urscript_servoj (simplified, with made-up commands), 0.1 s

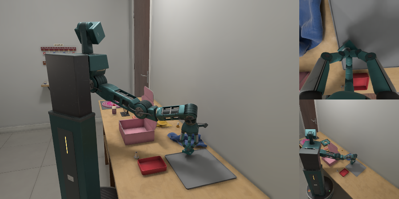R joints 89 65 40 42 -107 93, 157 -574 866, 0 0 -100, -99 -17 0, 4, tips 0 -9 150, 8 5 150, -10 6 150. Torso joints 542. Base. Camera -778 -799 1420, 85 43 -29, 46 -89 2
servoj([1.5584, 1.1298, 0.7040, 0.7267, -1.8685, 1.6248])
rq_move(249)
set_thumb([0.000, -0.009, 0.150])
set_index([0.008, 0.005, 0.150])
set_middle([-0.010, 0.006, 0.150])
set_torso([0.542])
set_base([0.000, 0.000, 0.0000])

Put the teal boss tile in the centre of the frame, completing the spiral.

servoj([1.5583, 1.1358, 0.6997, 0.7277, -1.8713, 1.6278])
rq_move(255)
set_thumb([0.000, -0.003, 0.146])
set_index([-0.002, -0.001, 0.143])
set_middle([0.000, 0.000, 0.143])
set_base([0.000, 0.000, 0.0002])
